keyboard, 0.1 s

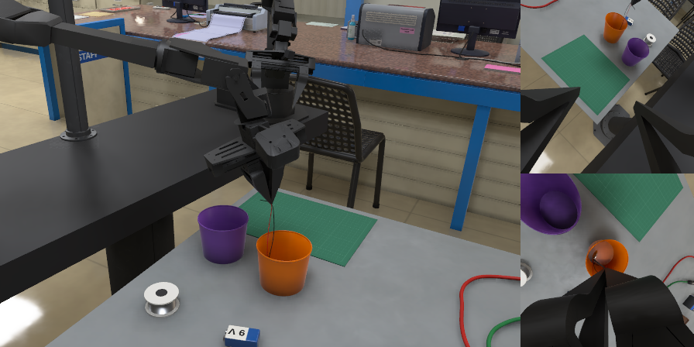R 24 359 671, 26 96 4, 88 -26 41, 0. L 43 304 998, -5 78 -62, -100 -9 -3, 66. Camera 513, 1 43 90, 100 -3 0

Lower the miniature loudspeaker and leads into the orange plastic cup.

R> d5 f2 s1
